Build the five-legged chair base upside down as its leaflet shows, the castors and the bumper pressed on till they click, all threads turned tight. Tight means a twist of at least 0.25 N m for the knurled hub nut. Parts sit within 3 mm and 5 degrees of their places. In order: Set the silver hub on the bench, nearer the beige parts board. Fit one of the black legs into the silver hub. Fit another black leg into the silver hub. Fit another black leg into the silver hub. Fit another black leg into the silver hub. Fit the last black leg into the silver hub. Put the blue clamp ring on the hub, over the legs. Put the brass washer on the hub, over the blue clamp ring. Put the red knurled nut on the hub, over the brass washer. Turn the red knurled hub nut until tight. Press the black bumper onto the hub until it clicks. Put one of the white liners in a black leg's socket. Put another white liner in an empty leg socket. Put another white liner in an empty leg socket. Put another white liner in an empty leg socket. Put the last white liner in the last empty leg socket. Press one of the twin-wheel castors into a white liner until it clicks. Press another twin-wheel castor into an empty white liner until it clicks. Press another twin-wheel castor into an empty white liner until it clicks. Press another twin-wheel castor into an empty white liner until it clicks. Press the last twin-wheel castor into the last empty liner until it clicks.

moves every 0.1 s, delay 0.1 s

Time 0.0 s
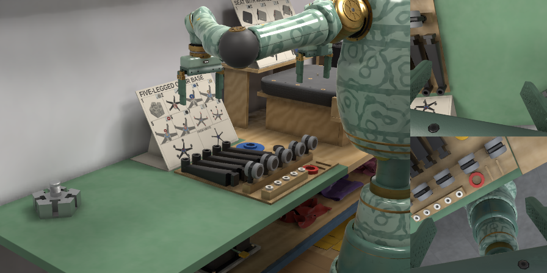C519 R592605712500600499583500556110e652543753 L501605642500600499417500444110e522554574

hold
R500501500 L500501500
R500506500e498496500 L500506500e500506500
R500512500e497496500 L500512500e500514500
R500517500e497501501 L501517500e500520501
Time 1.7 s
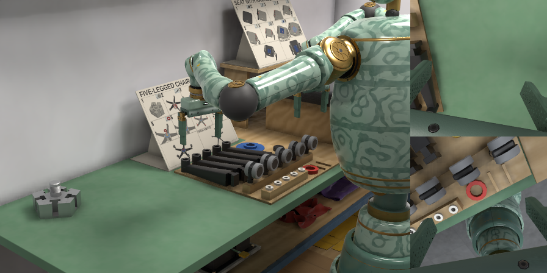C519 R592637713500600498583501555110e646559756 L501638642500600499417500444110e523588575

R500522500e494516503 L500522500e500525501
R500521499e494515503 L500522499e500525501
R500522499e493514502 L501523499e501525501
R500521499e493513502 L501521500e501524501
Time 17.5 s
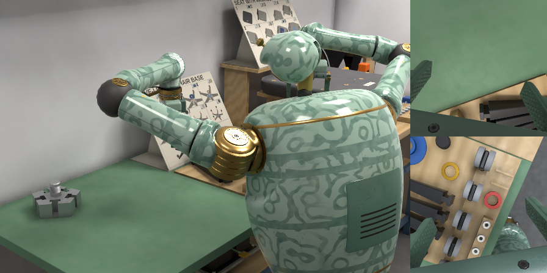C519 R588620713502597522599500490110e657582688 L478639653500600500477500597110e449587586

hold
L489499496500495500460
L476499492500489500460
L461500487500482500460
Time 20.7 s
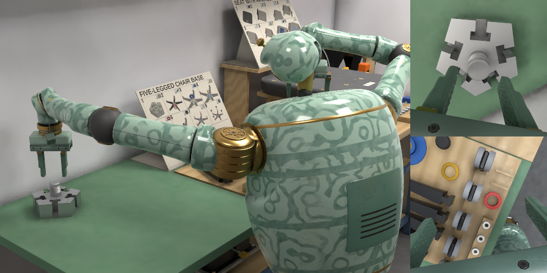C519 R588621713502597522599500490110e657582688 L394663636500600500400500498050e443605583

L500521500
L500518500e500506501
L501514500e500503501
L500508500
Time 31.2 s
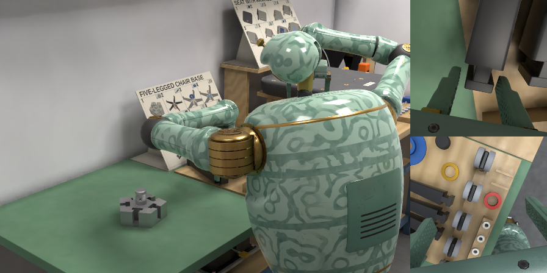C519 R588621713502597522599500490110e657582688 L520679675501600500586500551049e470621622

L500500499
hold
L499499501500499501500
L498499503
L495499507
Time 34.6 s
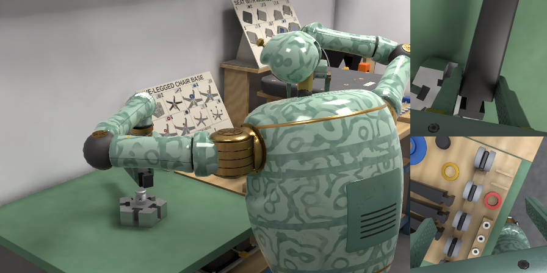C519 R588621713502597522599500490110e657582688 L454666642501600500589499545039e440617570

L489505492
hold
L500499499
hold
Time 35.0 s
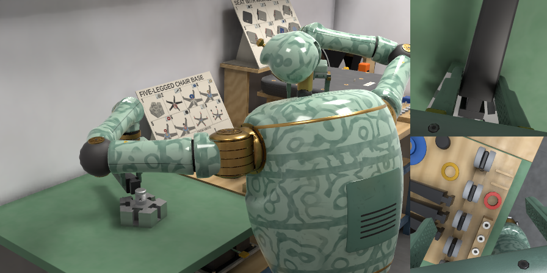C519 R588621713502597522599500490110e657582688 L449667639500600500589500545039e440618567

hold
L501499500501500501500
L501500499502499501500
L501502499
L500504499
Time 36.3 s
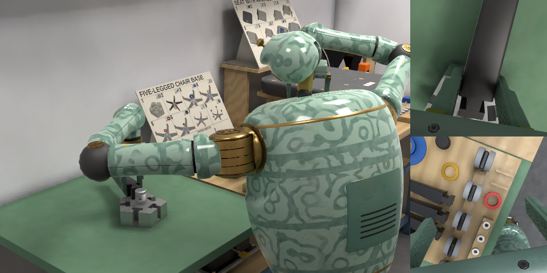C519 R588621713502597522599500490110e657582688 L450672639500600502589499546039e440620566

hold
hold
L500504499
L500510499
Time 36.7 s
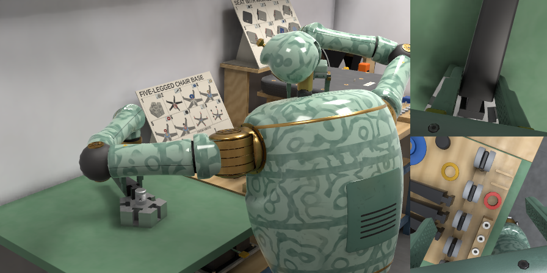C519 R588621713502597522599500490110e657582688 L450673639500600502589499546039e440621565

L500513500
L500514500
L500512500e501502500
L500509500
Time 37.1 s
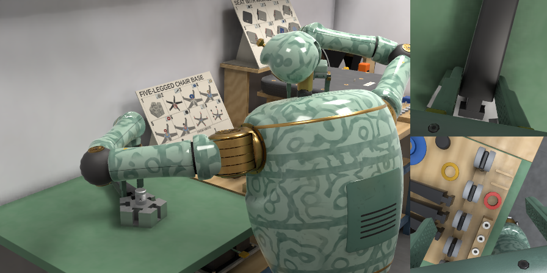C519 R588621713502597522599500489110e657582688 L450679639500600502589499546039e441623566

L500505500501500501500
L500504500
hold
L500500499
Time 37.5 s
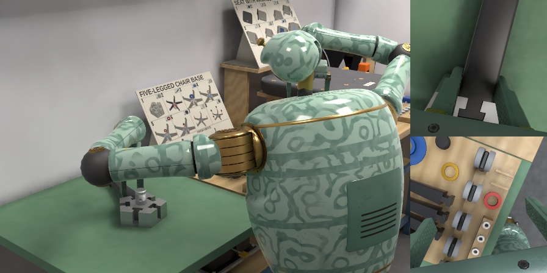C519 R588621713502597522599500490110e657582688 L450681639499600502589500546039e441624566

hold
hold
L500500500500500500510
L500500500500500500508
hold
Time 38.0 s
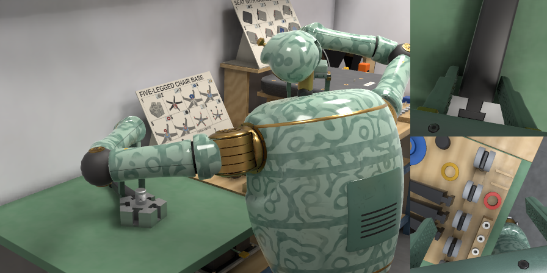C519 R588621713502597522599500490110e657582688 L450681639500600502589500546047e441624566

hold
L501493499
L501481499
L501468500
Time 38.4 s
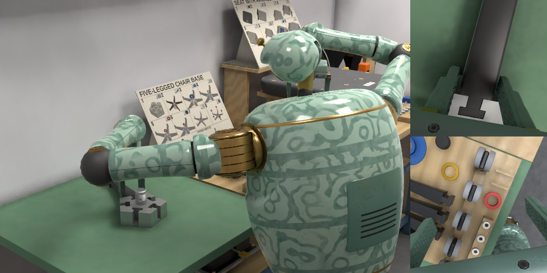C519 R588621713502597522599500490110e657582688 L450678639499600502589500546047e441622565

L502460500
L511461507
L526465518500499500500
L538476529499498500500
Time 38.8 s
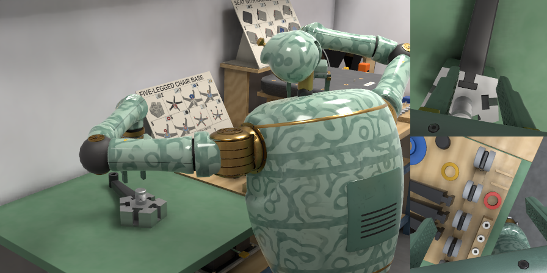C519 R588620713502597523599500489110e657582688 L455662642499600502589500546047e440615570

L547488535499497500500
L551497538500496499500
L551499538500496499500
L551499538500497500500
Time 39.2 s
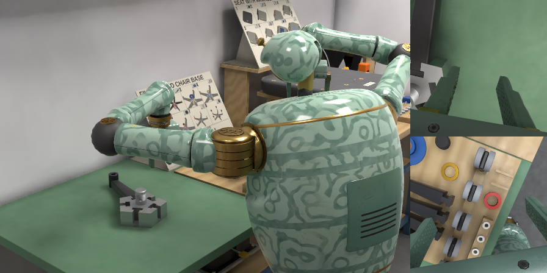C519 R588621713502597522599500489110e657582688 L476659658500600501586500551047e446611591

L551499538500497500500
L551500538501497500500
L550500538501497500500
L550499538501497499500
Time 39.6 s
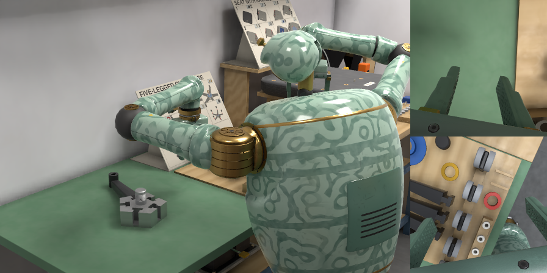C519 R588621713502597523599500489110e657582688 L497659674499600500584501555047e460609612

L551499538501497499500
L549500537501497500500
L546500534501497500500
L537502527
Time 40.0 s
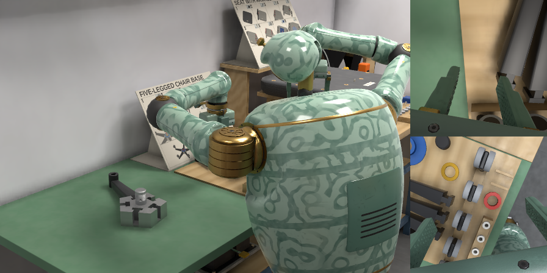C519 R588621713502597522599500489110e657582688 L518659690499600500581501559047e480608628

L525506519501499499500
L513507510
L504504504
L500501501501500500500
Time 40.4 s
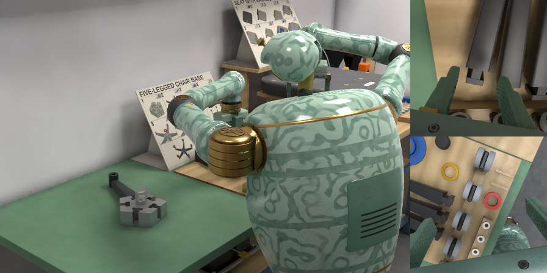C519 R588621713502597522599500490110e657582688 L525661695500600500580500559047e488610632

hold
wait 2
L500507499
L500515498
L500518499499500500500
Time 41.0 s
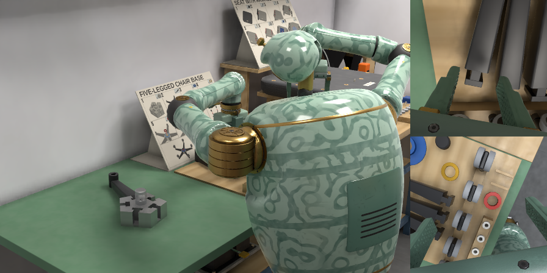C519 R588621713502597522599500490110e657582688 L525664695500600501581500559047e487612632

L500518500
L500518500
L500519499
L500518499e499508499
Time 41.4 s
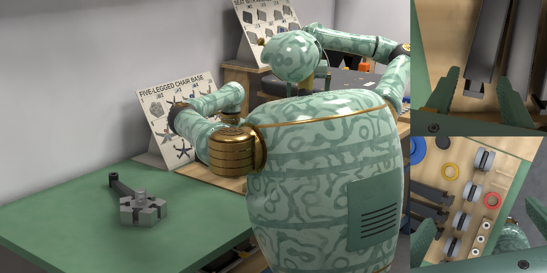C519 R588621713502597522599500489110e657582688 L525672695500600499581500559047e488617632

L500518499
L500513500
L500508500
L500503499
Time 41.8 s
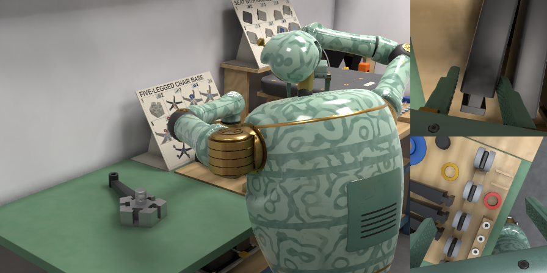C519 R588621713502597522599500489110e657582688 L525679695500600500581500559047e488620632

L500501499
hold
hold
L500499499500500500460
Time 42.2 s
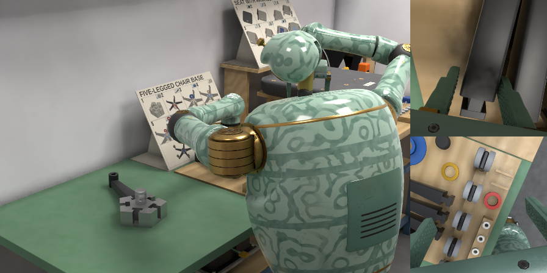C519 R588621713502597522599500490110e657582688 L525679695500600500581500559047e488620632

L500499499500500500460
L500499500500500500460
L500499500501500500490
L501497500501500500490
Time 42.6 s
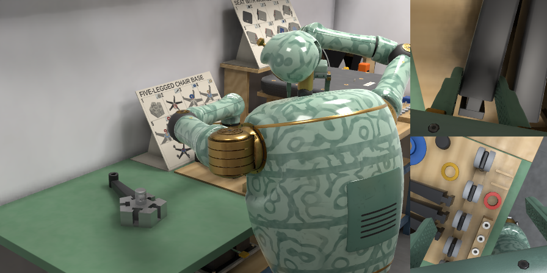C519 R588621713502597522599500490110e657582688 L525679695500600500581500559039e488620632

L501487499500500500490
L501474499
L500464499
L500459499
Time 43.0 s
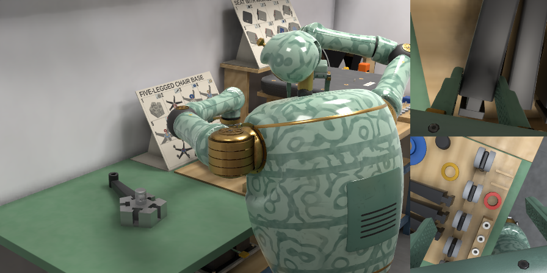C519 R588621713502597522599500490110e657582688 L525670695500600500581500559039e488615632

L497454497
L492454492500497500500
L478464479500492500500
L463479467500487500500
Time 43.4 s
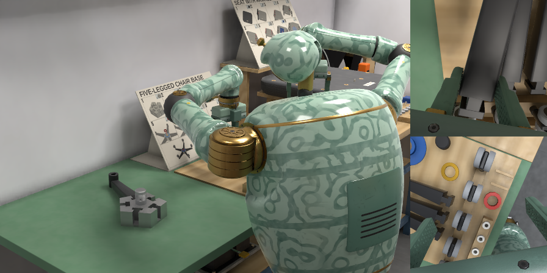C519 R588621713502597522599500490110e657582688 L521652691500600500577500564039e482603629

L454491460500484500500e449485464
L452497457500482500500
L452499457499482500500
L452499457499483500500
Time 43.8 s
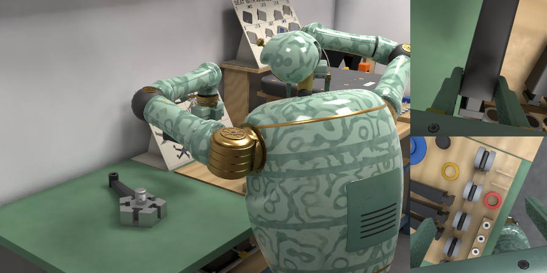C519 R588621713502597522599500490110e657582688 L501650674500600501559499581039e461599612

L451500456499483500500
L451500456499482500500
L451500456499482500500
L452500457500483501500
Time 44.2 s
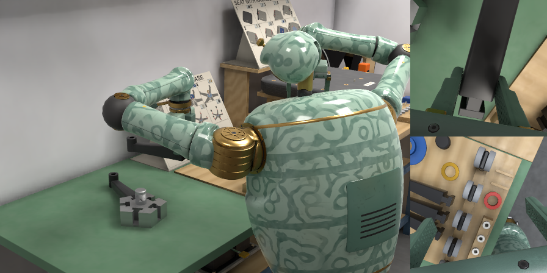C519 R588621713502597522599500490110e657582688 L480650656501600501536499593039e447598590

L452500457500483501500
L452500457499482500500
L452500457499482500500
L452500456500482501500
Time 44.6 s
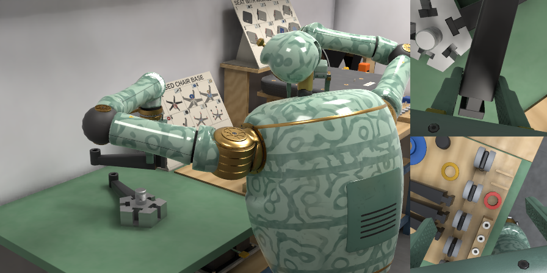C519 R588621713502597522599500490110e657582688 L460650638500600501511499599039e441601567

L452502457500483501500
L454508459499484500500
L465524469499487500500
L478538481499492501500
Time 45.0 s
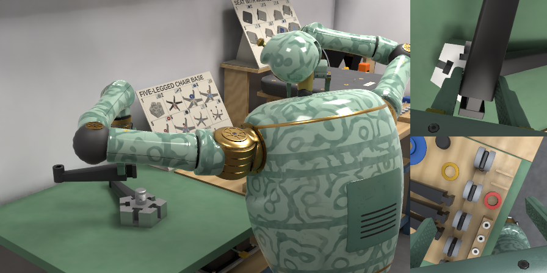C519 R588620713502597522599500490110e657582688 L442655622501600501488499599039e441606549

L489537490500496501500
L496526496
L500513498
hold
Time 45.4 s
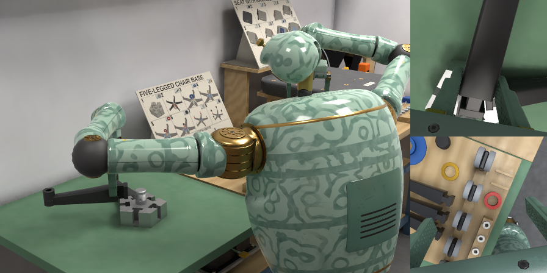C519 R588620713502597522599500490110e657582688 L439667620500600501485499599039e441610546

hold
L500499500
hold
L500499500499500501500
L500500499
L501501499499499502500
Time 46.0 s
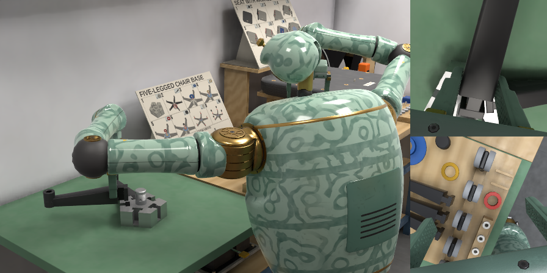C519 R588621713502597522599500490110e657582688 L439667620500600500485500599039e441610547

L501503498
L501504499
L501504499
L501504500
